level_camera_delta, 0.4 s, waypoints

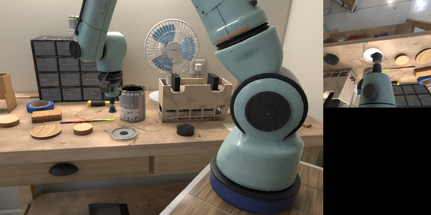R -145 290 706, 0 100 0, -96 0 -26, 40. Camera 423, 1 36 93, 100 -3 0

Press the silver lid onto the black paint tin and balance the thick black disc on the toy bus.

R517565605501514500500
